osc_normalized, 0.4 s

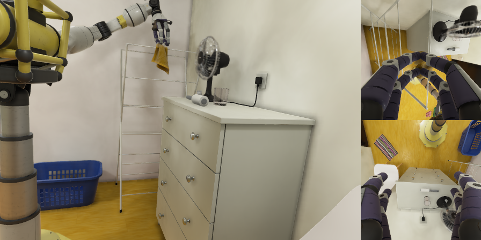R 552 -98 1428, 0 0 -100, -31 95 0, 202, tips 29 -117 235, 29 116 235, -29 116 235, -29 -116 235. L 669 748 1342, 26 -40 -88, 19 -87 45, 0, tips 29 8 235, 29 -10 236, -29 -12 235, -29 9 235. Camera 595 -1080 1067, 13 98 -17, 99 -12 8

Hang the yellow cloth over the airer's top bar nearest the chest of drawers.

[0.000, 0.000, 0.000, 0.000, 0.000, 0.000, -1.00, 0.000, 0.000, 0.000, 0.000, 0.000, 0.000, 0.000, 0.000, 0.000, 0.000, 0.000, 0.000, -0.033, 0.155, -0.036, -0.214, -0.055, -0.005, 1.00, 0.000, 0.000, 0.000, 0.000, 0.000, 0.000, 0.000, 0.000, 0.000, 0.000, 0.000, 0.000]
